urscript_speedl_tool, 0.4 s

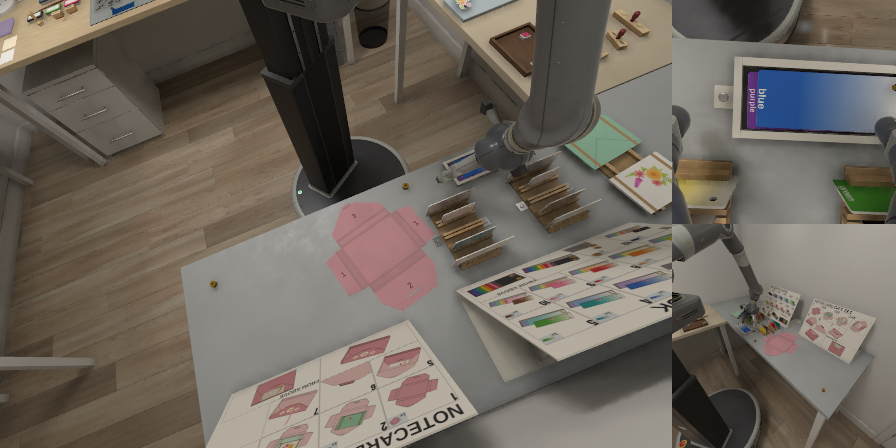R 246 661 443, -13 92 36, 93 0 36, 152, tips 0 -89 176, 30 125 157, 0 87 178, -30 124 158. Base. Camera 1516, -14 90 41, 99 16 0

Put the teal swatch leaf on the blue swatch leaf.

speedl(in_tool([-0.065, -0.050, -0.119, 0.01, -0.53, 0.00]), a=5)
rq_move(0)
set_thumb([0.000, 0.000, 0.000])
set_index([0.000, 0.000, 0.000])
set_middle([0.000, 0.000, 0.000])
set_ring([0.000, 0.000, 0.000])
set_base([0.000, 0.000, 0.000])
